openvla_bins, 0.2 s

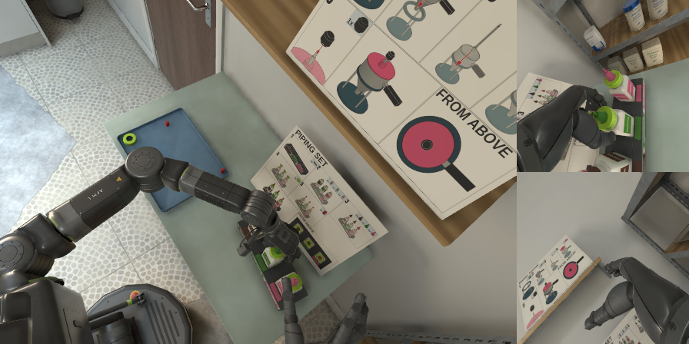R 103 194 496, 22 -91 35, 96 15 -22, 96, tips 15 -12 123, 21 106 124, 4 106 125, -13 107 122, -28 104 102. L 58 234 922, -13 43 90, -88 -47 10, 54, tips 15 -12 124, 24 -80 125, 7 -81 126, -10 -41 61, -21 -40 55. Base. Camera 1067, 13 -44 -89

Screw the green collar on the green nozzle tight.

128 128 128 128 128 128 255 128 128 128 128 128 128 128 128 128 128 128 128 128 128 128 128 128 128 135 99 69 141 128 128 128 128 128 128 127 128 128 128 130 130 128 128 129 128 128 128
